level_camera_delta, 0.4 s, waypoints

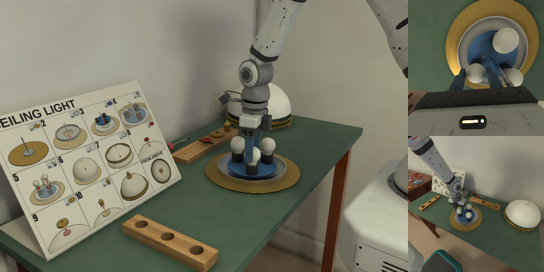R 129 420 932, 0 100 0, 41 0 91, 48. Base. Camera 497, 0 37 93, 100 1 0

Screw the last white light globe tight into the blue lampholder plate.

R500499500501478500503 B500500500
